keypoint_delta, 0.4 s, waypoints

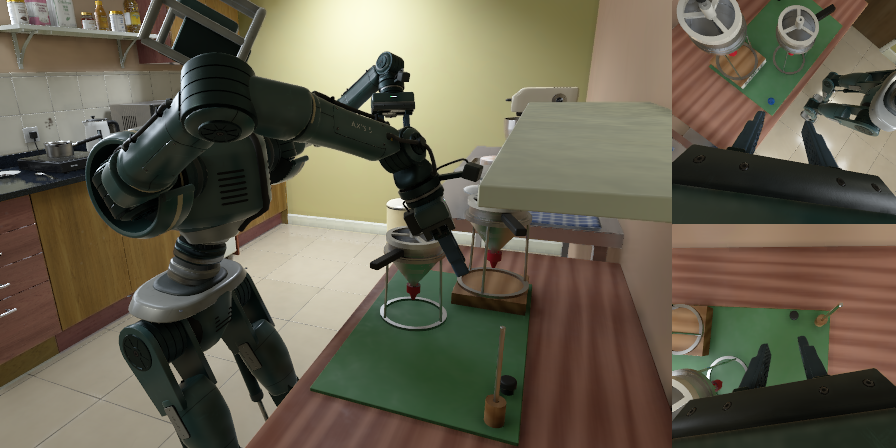R 193 304 709, 45 89 -8, -14 -2 -99, 39. L 150 170 1234, 2 88 -48, -100 0 -4, 52. Base. Camera 533, -1 31 95, 100 3 0

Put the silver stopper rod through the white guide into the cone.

R516530411521490466491493475 L500500500 B500500500
